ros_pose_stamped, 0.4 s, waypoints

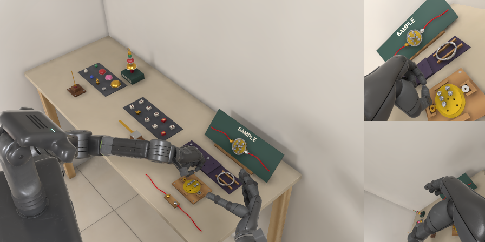R 467 -50 346, -28 94 17, 95 29 -5, 96, tips 15 -12 123, 21 106 124, 4 106 125, -13 107 122, -28 104 102. L 512 270 36, 12 3 -99, -97 -23 -12, 0, tips 17 -34 107, 19 -54 109, 6 -44 68, -10 -41 61, -21 -40 55. Camera 115 -667 1228, 26 69 -68, 92 -39 -4
right_pose: {position: {x: 0.4671, y: -0.0495, z: 0.3462}, orientation: {x: -0.398, y: -0.506, z: -0.442, w: 0.625}}
right_gripper: {position: 0.0960}
right_thumb: {thumb_x: 0.0149, thumb_y: -0.0120, thumb_z: 0.1231}
right_index: {index_x: 0.0211, index_y: 0.1056, index_z: 0.1242}
right_middle: {middle_x: 0.0039, middle_y: 0.1063, middle_z: 0.1253}
right_ring: {ring_x: -0.0125, ring_y: 0.1067, ring_z: 0.1216}
right_little: {little_x: -0.0281, little_y: 0.1044, little_z: 0.1022}
left_pose: {position: {x: 0.5124, y: 0.2700, z: 0.0356}, orientation: {x: -0.783, y: 0.618, z: -0.036, w: 0.050}}
left_gripper: {position: 0.0001}
left_thumb: {thumb_x: 0.0175, thumb_y: -0.0341, thumb_z: 0.1067}
left_index: {index_x: 0.0187, index_y: -0.0542, index_z: 0.1088}
left_middle: {middle_x: 0.0060, middle_y: -0.0441, middle_z: 0.0681}
left_ring: {ring_x: -0.0095, ring_y: -0.0411, ring_z: 0.0608}
left_little: {little_x: -0.0209, little_y: -0.0403, little_z: 0.0548}

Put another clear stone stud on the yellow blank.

right_pose: {position: {x: 0.4669, y: -0.0499, z: 0.3462}, orientation: {x: -0.398, y: -0.506, z: -0.442, w: 0.624}}
left_pose: {position: {x: 0.4872, y: 0.2387, z: 0.0209}, orientation: {x: -0.853, y: 0.517, z: -0.034, w: 0.058}}
left_gripper: {position: 0.0000}
left_thumb: {thumb_x: 0.0177, thumb_y: -0.0353, thumb_z: 0.1057}
left_index: {index_x: 0.0190, index_y: -0.0512, index_z: 0.1072}
left_middle: {middle_x: 0.0059, middle_y: -0.0437, middle_z: 0.0685}
left_ring: {ring_x: -0.0096, ring_y: -0.0408, ring_z: 0.0610}
left_little: {little_x: -0.0206, little_y: -0.0403, little_z: 0.0547}
